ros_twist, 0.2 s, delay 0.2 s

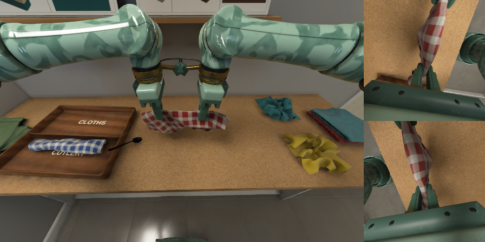R 479 -63 1004, 0 8 -100, 100 -1 0, 13. L 481 71 1004, 0 -7 -100, -100 1 0, 11. Base. Head 0 46. Camera 194 0 1267, 70 0 -72, 0 -100 0

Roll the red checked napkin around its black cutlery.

right_twist: {linear: {x: 0.069, y: -0.018, z: -0.023}, angular: {x: 0.00, y: 0.00, z: 0.00}}
right_gripper: {position: 0.011}
left_twist: {linear: {x: 0.069, y: -0.019, z: -0.022}, angular: {x: 0.00, y: 0.00, z: 0.00}}
left_gripper: {position: 0.009}
cmd_vel: {linear: {x: 0.000, y: 0.000}, angular: {z: 0.00}}
head: {pan: 0.00, tilt: 0.00}
